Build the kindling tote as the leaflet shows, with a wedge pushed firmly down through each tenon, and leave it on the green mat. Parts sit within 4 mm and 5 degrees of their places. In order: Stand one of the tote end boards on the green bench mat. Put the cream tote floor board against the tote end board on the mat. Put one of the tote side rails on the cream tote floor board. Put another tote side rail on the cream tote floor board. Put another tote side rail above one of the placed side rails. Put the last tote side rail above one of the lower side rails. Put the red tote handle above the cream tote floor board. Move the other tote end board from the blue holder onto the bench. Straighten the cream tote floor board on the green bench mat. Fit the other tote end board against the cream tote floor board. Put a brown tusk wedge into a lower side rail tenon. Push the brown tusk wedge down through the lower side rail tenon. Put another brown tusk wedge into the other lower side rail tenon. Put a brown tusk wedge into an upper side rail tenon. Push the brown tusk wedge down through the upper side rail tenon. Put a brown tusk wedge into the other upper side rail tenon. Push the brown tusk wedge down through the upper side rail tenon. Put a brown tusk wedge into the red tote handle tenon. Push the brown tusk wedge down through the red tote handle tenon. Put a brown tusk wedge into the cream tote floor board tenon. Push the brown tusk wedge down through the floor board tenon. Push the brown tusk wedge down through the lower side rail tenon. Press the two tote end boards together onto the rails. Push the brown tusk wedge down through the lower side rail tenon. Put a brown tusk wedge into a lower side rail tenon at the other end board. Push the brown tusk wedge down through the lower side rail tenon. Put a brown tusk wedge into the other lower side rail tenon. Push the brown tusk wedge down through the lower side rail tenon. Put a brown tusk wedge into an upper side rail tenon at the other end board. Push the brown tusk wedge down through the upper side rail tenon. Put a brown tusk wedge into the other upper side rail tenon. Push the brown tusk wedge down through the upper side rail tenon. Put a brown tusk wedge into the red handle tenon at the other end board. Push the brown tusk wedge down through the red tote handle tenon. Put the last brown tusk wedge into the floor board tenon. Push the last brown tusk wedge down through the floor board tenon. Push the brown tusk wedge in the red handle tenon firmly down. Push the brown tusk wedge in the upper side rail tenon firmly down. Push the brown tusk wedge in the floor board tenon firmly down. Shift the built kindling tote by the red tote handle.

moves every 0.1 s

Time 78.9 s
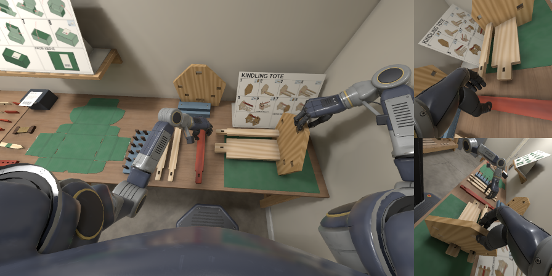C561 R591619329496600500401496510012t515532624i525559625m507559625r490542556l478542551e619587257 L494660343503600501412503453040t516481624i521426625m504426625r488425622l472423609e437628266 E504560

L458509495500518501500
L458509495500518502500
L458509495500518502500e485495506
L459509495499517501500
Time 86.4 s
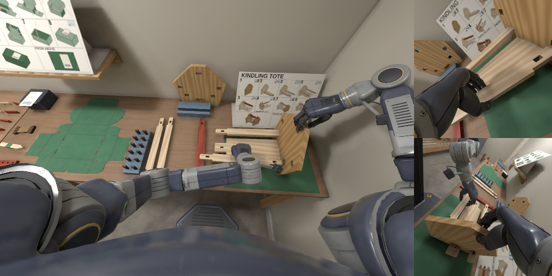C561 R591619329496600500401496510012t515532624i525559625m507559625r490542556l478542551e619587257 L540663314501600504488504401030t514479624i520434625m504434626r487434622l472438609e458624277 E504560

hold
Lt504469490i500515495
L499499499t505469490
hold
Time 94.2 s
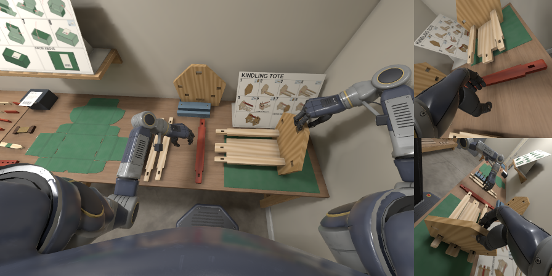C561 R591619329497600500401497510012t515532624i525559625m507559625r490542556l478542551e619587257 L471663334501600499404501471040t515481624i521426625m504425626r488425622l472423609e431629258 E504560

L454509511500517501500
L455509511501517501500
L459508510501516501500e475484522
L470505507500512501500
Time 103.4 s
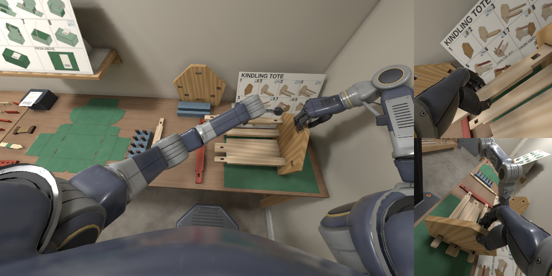C561 R591619329497600500401497510012t515532624i525559625m507559625r490542556l478542551e619587257 L545647359501600499488499401030t515475624i521430625m504431625r487432622l473434610e471607297 E504560

L505499499
L503499499
hold
hold
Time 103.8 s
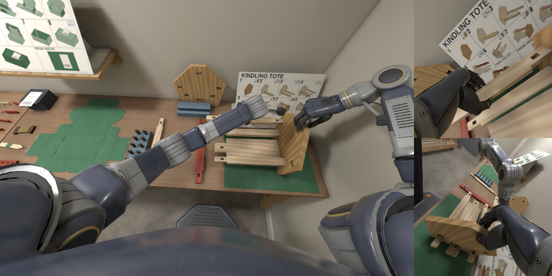C561 R591619329497600500401497510012t515532624i525559625m507559625r490542556l478542551e619587257 L547647359501600499488499401030t516475624i521430625m504431625r487432622l473434610e473606297 E504560

hold
L501500500
L503500500
L507499500500501499500
L512500500
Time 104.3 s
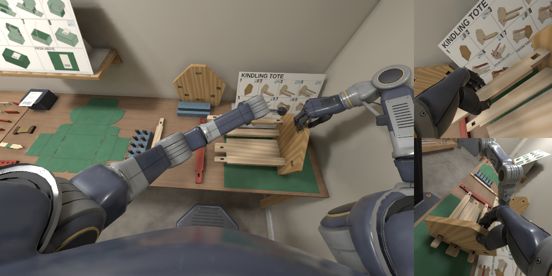C561 R591619329497600500401497510012t515532624i525559625m507559625r490542556l478542551e619587256 L548647359501600499487499401030t515475624i521430625m504431625r487432622l473434610e474605298 E504560

L516500499500501499500
L519499498
L519499499
L516499499
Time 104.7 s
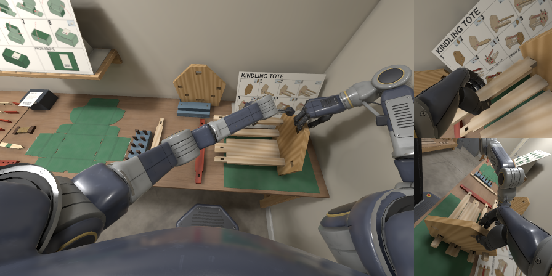C561 R591619329497600500401497510012t515532624i525559625m507559625r490542556l478542551e619587256 L557648359502600499486499401030t515475624i521430625m504431625r487432622l473434610e481600298 E504560

L510501498500500498500
L504502499
L500502500500500498500
L500501499500501497500
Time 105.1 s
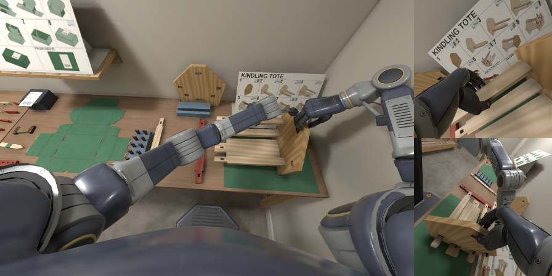C561 R591619329497600500401497510012t515532624i525559625m507559625r490542556l478542551e619587256 L560649359504600498487499401030t515475624i521430625m504431625r487432622l473434610e483599297 E504560

hold
L500500499
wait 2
Lt502485497i500508499m500504499r500502499
L500499499500500500500t501500500i500501500m500501500r500501500
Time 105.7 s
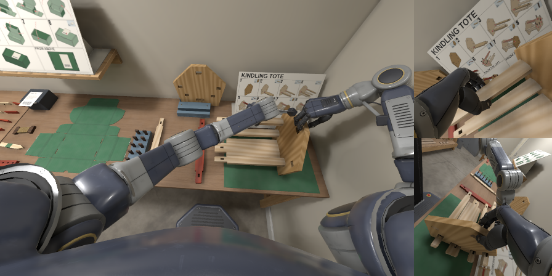C561 R591619329497600500401497510012t515532624i525559625m507559625r490542556l478542551e619587256 L560649359506600498486499401030t515476625i520430626m503431625r487432621l473434610e482600297 E504560

Lt500501500i500498500m500498500r500498500l500498500
Lt499502500i500497500m500497500r500497500l500497500
Lt500502500i500496500m500496500r500495500l500495500
L499500500t500505500i500496500m500496500r500495500l500491500
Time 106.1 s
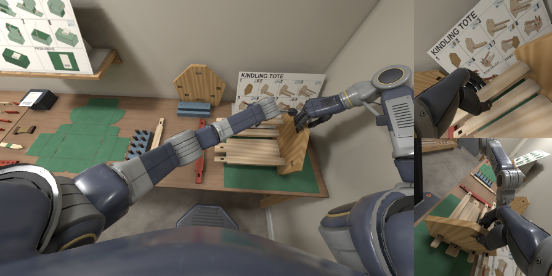C561 R591619329497600500401497510012t515532624i525559625m507560625r490542556l478542551e619587257 L560649358506600498486499401038t515479625i520426626m503427625r487428622l472430610e482600297 E504560

Lt500503500i500499500m500498500l500492500
hold
Lm501500500
Lt500499500
L499496499
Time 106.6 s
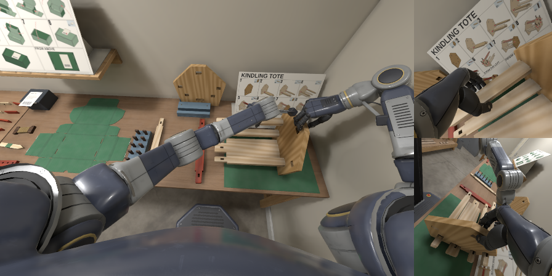C561 R591619329497600500401497510012t515532624i525559625m507560625r490542556l478542551e619587257 L560649359506600498486499401041t515482625i520425626m504425625r487425622l472423610e482600297 E504560

L498490499
L490486499500503500500
L479484497501507500500e474512506
L466487495501511500500
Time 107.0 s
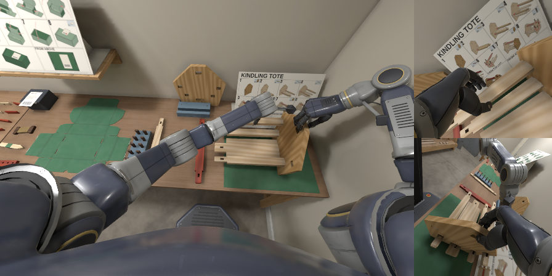C561 R591619329496600500401496510012t515532624i525559625m507560625r490542556l478542551e618587257 L557644358506600499483500402040t515481625i520425626m504425625r487425622l472423610e476603299 E504560

L455494493500514501500
L450499492500516501500
L449500491500517501500
L449500491500518501500
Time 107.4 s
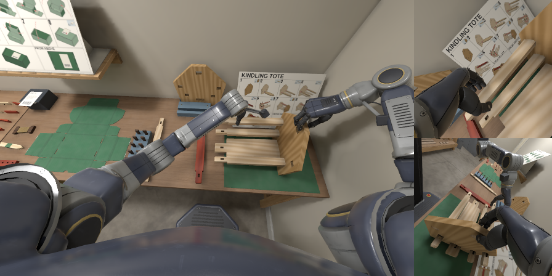C561 R591619329497600500401497510012t515532624i525559625m507560625r490542556l478542551e619587257 L535641355505600499459501409040t515481625i520426626m504425625r487425622l472423610e456614294 E504560

L449500492500518501500
L449500492500517501500
L449500492500517501500e469510480
L450502492500517501500
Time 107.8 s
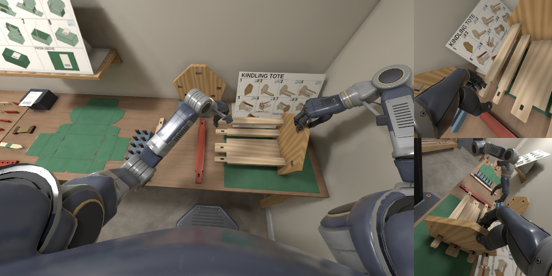C561 R591619329497600500401497510012t515532624i525559625m507560625r490542556l478542551e619587257 L512641351504600499436501423040t515481625i520426626m504425625r487425622l472423610e441621284 E504560

L450506493500517501500
L451511493500516501500
L452515492500516501500
L453518492500516501500
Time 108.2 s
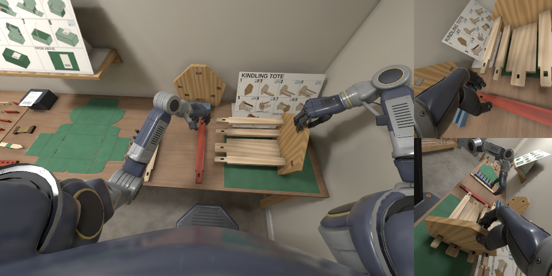C561 R591619329497600500401497510012t515532624i525559625m507560625r490542556l478542551e619587257 L490646348502600499419501442040t515481625i520426626m504425625r487425622l472423610e433625273 E504560

L453519493500516501500
L453518493500516501500
L453518493500516501500
L453518493500516501500
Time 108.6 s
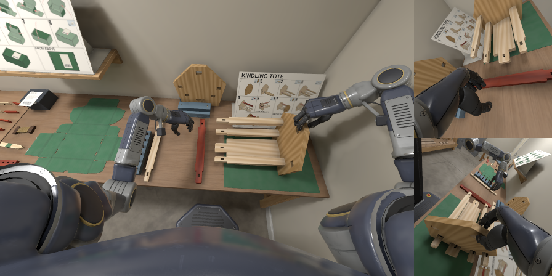C561 R591619329497600500401497510012t515532624i525559625m507560625r490542556l478542551e619587257 L472653345502600499408501460040t515481625i520426626m504425625r487425622l472423610e429626268 E504560

L453518492500516501500
L453518492501516501500e483494501
L453518493501516501500
L454517493500516501500
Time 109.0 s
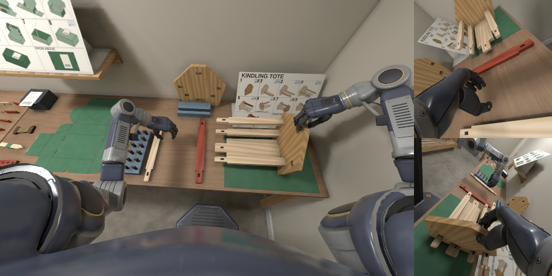C561 R591619329497600500401497510012t515532624i525559625m507560625r490542556l478542551e619587257 L450661342501600500401501484040t515481625i520426626m504425625r487425622l472423610e422624268 E504560

L456516493500515501500
L463513494500512501500
L476509495500508501500
L488505497500505501500
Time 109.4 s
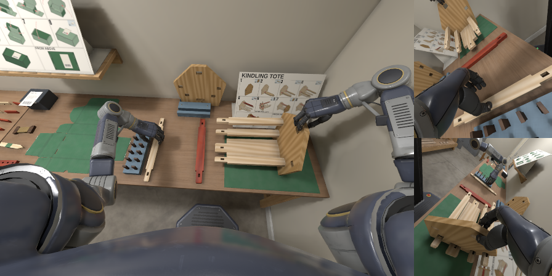C561 R592619329497600500401497510012t515532624i525559625m507560625r490542556l478542551e620587257 L432668339500600500400500505040t515481625i520426626m504425625r487425622l472423610e417621270 E504560

L496501499
hold
hold
hold
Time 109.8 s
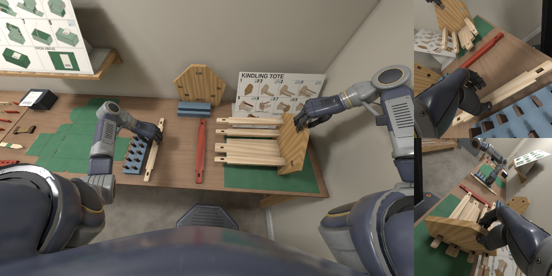C561 R591619329497600500401497510012t515532624i525559625m507560625r490542556l478542551e619587257 L430669339500600500400500507040t515481625i520426626m504425625r487425622l472423610e416620271 E504560

hold
hold
hold
L502500500
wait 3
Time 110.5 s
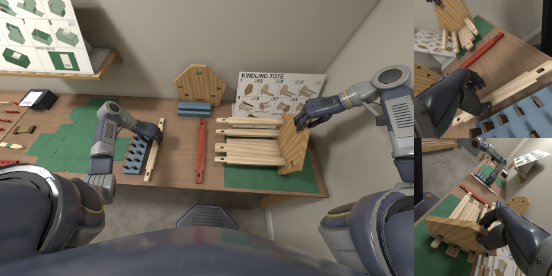C561 R591619329497600500401497510012t515532624i525559625m507560625r490542556l478542551e619587257 L431669339500600500400500507040t515481625i520426626m504425625r487425622l472423610e416620271 E504560

L500505499
L499512499
L499519499
L499522499501500500500
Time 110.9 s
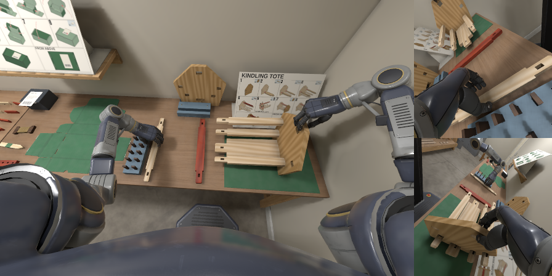C561 R591619329497600500401497510012t515532624i525559625m507560625r490542556l478542551e619587257 L430675339500600500400500507040t515481625i520426626m504425625r487425622l472423610e417620271 E504560

L500519499
L501513499
L502508499
L502506499
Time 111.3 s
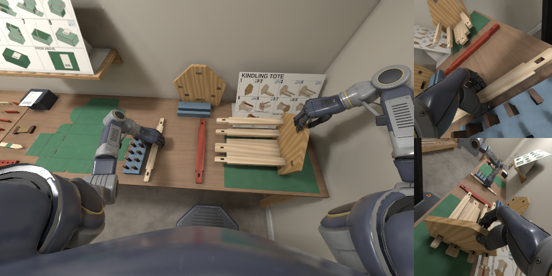C561 R591619329497600500401497510012t515532624i525559625m507560625r490542556l478542551e619587257 L430681339500600500400500507040t515481625i520426626m504425625r487425622l472423610e418621271 E504560

L502504500
L502502500
hold
hold
Lt499500499
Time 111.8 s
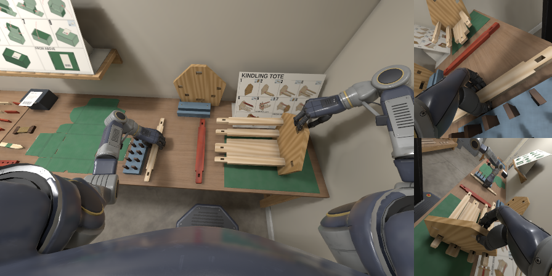C561 R591619329497600500401497510012t515532624i525559625m507560625r490542556l478542551e619587257 L431682339500600501400499507040t515481625i520426626m504425625r487425622l472423610e418621271 E504560

hold
Lt499497500i501504500m500503500r500502500l500501500
Lt500496500i501507500m500505500r500505500l500504500
Li500507500m500505500
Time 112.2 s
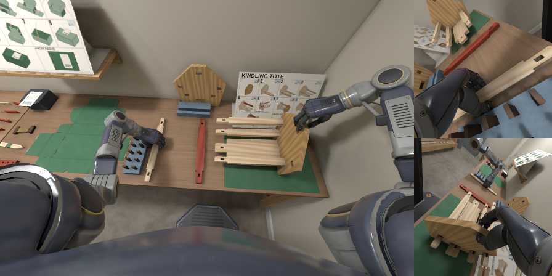C561 R591619329497600500401497510012t515532624i525559625m507560625r490542556l478542551e619587257 L430682339500600501400500507034t515478624i521430626m504429625r487428622l472426610e418621271 E504560

Lt500501500i500507500m500505500r500505500l500504500
Lt500500499i500503499m500501500r500506500l500505500
Lt501488498i500507498m500502499r500507500l500508500
Lt502474494i499511497m500505498r500505500
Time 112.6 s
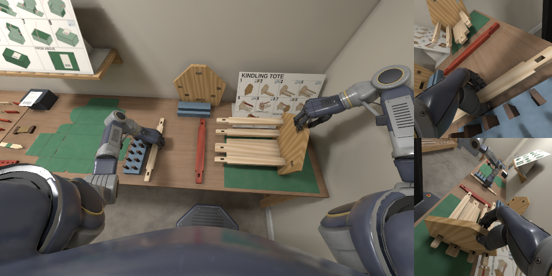C561 R591619329497600500401497510012t515532624i525559625m507560625r490542556l478542551e619587257 L430682339500600501400500507032t515479624i521432626m504431625r487433622l472433610e418621271 E504560

Lt503464489i499517495m500508497r501505499
Lt503466489r501506498
L501497499t503466488i499519494m500509497r501507498l500501500
L501492499t503467488
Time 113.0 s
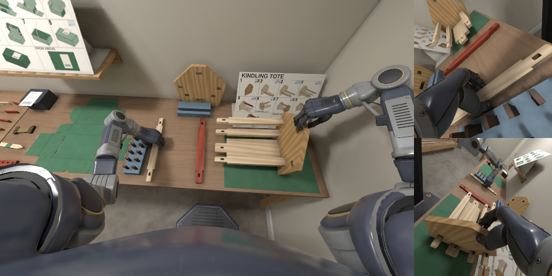C561 R591619329497600500401497510012t515532624i525559625m507560625r490542556l478542551e619587257 L431682339500600501400500507030t516477624i521432626m504432625r487433622l472435610e418621271 E504560

L503484499500499500500t502467488r500506498
L505475498500497500500t501467488i500520494
L512467496500495500500
L521461494500492499500e505506488
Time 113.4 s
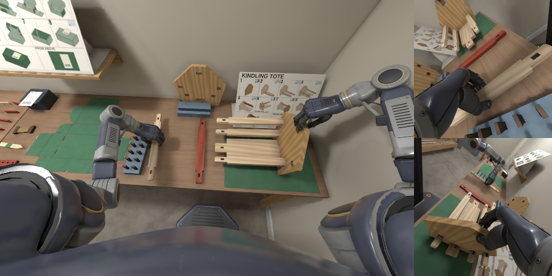C561 R591619329497600500401497510012t515532624i525559625m507560625r490542556l478542551e619587257 L433671338500600501400500503030t517477624i521432626m504432625r487433622l472436610e419622268 E504560

L527460491500490499500
L532462490500488500500
L537469489500486500500
L541478487500484499500
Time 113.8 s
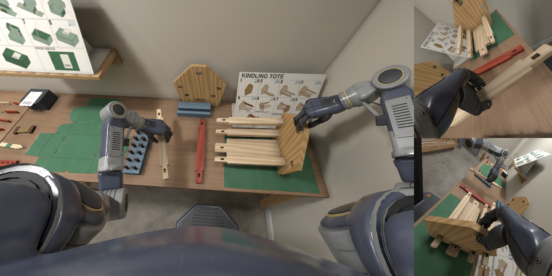C561 R591619329497600500401497510012t515532624i525559625m507560625r490542556l478542551e619587257 L449654334500600501402500481030t517477624i521432626m504432625r487433622l472436610e425627261 E504560

L544485486500482499500t499467488
L546489486500482499500
L547490486500482499500
L547490486500482499500
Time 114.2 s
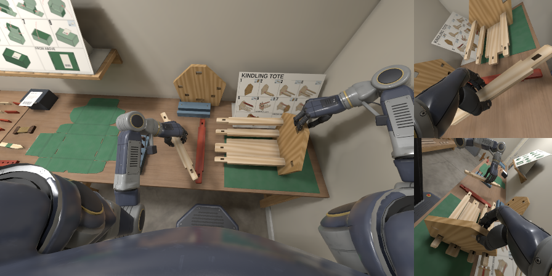C561 R591619329497600500401497510012t515532624i525559625m507560625r490542556l478542551e619587257 L469649327501600501411501454030t516477624i521432626m504432625r487433622l472436610e439631251 E504560

L547490485500482499500
L547490485500481500500
L546490486500481500500
L546490486501482499500
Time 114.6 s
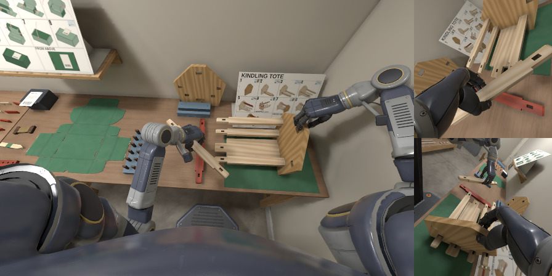C561 R591619330497600500401497510012t515532624i525559625m507560625r490542556l478542551e619587257 L490645321501600502428502431030t516477624i521432626m504432625r487433622l472436610e446631242 E504560

L546490485501482499500
L546491485500481499500
L546494486500481499500e478499546
L545498486500481499500e484494564
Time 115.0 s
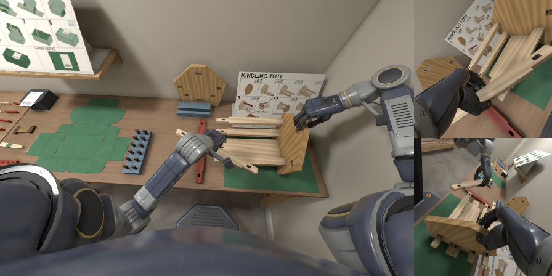C561 R591619330497600501401497510012t515532624i525559625m507560625r490542556l478542551e619587257 L510642315500600503450503414030t516477624i521432626m504432625r487433622l472436610e441631251 E504560

L545504486500481499500e503490564
L547509486500481499500
L546510486500482499500
L544510486500483498500t499467488r501506498
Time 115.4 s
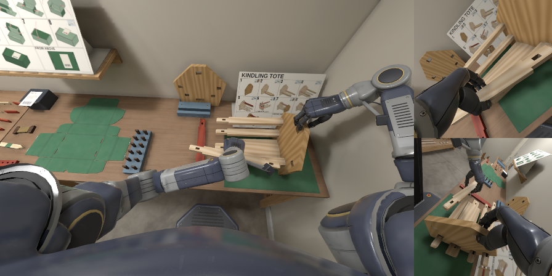C561 R591619329497600500401497510012t515532624i525559625m507560625r490542556l478542551e619587257 L531646309500600503476503403030t516477624i521432626m504432625r487433622l472436610e449626276 E504560

L534508488500487498500
L522505492500491499500
L510502496
hold
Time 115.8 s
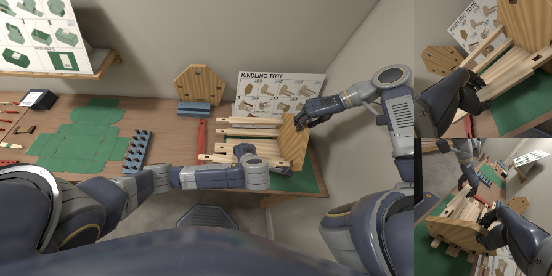C561 R591619329497600500401497510012t515532624i525559625m507560625r490542556l478542551e619587257 L539648306501600504488504401030t515477624i521432626m504432625r487432622l472436610e460622281 E504560

hold
L499500499500500500500
L500500499
Lt504468489
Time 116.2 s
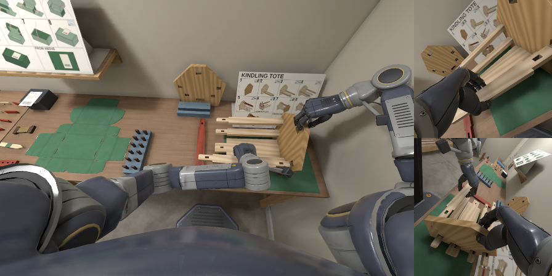C561 R591619329497600500401497510012t515532624i525559625m507560625r490542556l478542551e619587257 L539648306501600504488504401030t515477624i521432626m504432625r487432622l472436610e460622281 E504560

Li499515496
Lr501506498
Lt502469489
Lt500469489r501504499
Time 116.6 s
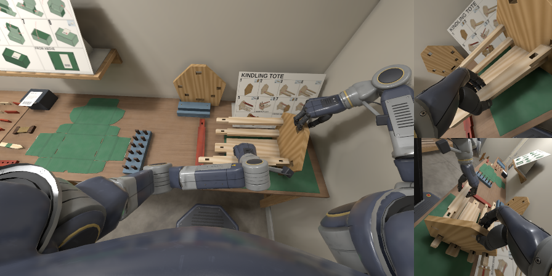C561 R591619329497600500401497510012t515532624i525559625m507560625r490542556l478542551e619587257 L539648306501600504488504401030t518476624i520431626m504432625r488434621l472436610e460622281 E504560

Lt498469489
hold
hold
hold
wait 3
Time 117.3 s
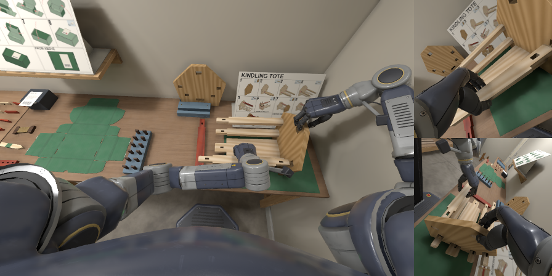C561 R591619329497600500401497510012t515532624i525559625m507560625r490542556l478542551e619587257 L539648306501600504488504401030t516476624i520431626m504432625r488433622l472436610e460622281 E504560

L498500500
hold
hold
hold
L501499499499499500500
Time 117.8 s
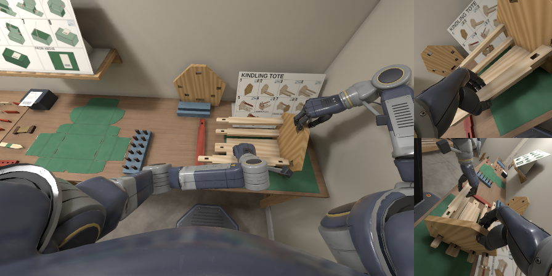C561 R591619329497600500401497510012t515532624i525559625m507560625r490542556l478542551e619587257 L539648306501600503488504401030t516476624i520431626m504432625r488433622l472436610e460622281 E504560

L502498498
L502498497498500500500
L502498497
L504498498499500500500
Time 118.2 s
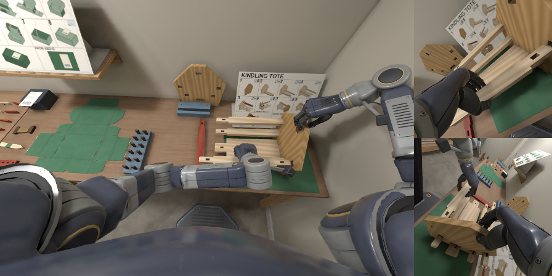C561 R591619329497600500401497510012t515532624i525559625m507560625r490542556l478542551e619587257 L540647305501600501488501401030t516476624i520431626m504432625r488433622l472436610e461622281 E504560

L505499499
L506499499
L507499499
L506499499
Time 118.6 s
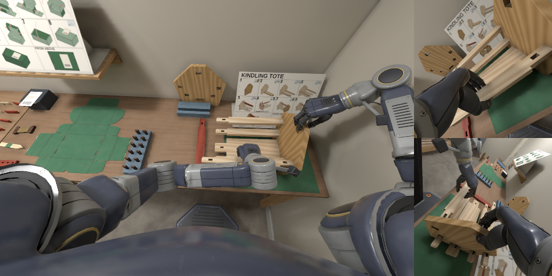C561 R591619329497600500401497510012t515532624i525559625m507560625r490542556l478542551e619587257 L543647305501600501488501401030t516476624i520431626m504432625r488433622l472436610e464620282 E504560

L504499500
hold
L500500499
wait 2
L501500500500501500500
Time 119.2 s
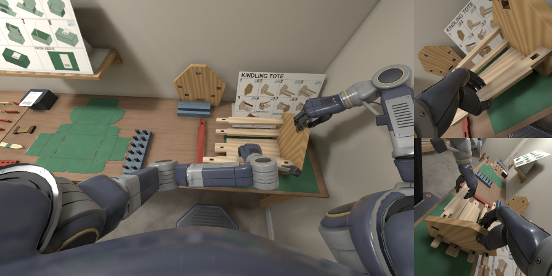C561 R591619329497600500401497510012t515532624i525559625m507560625r490542556l478542551e619587257 L544647305501600501488501401030t516476624i520431626m504432625r488433622l472436610e465620283 E504560

L503500501
L506500501500501500500
L511500501500502499500
L516499500
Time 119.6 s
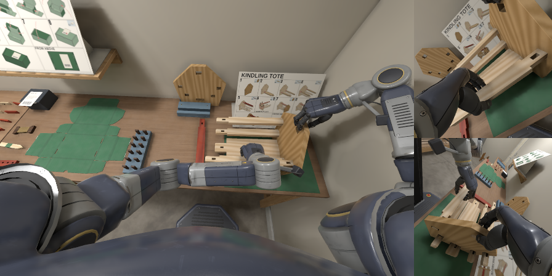C561 R591619329497600500401497510012t515532624i525559625m507560625r490542556l478542551e619587257 L547648306501600501486501401030t516476624i520431626m504432625r488433622l472436610e467619284 E504560

L519499499e516489507
L519500498
L517500499
L511500499499500498500
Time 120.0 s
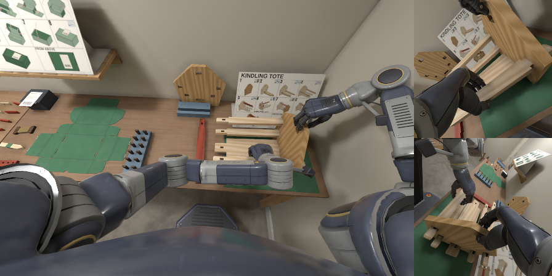C561 R591619329497600500401497510012t515532624i525559625m507560625r490542556l478542551e619587257 L555648305501600501486501401030t516476624i520431626m504432625r488433622l472436610e474615286 E504560

L505501499500500497500
L500502500500500497500
L500502500
L500501499
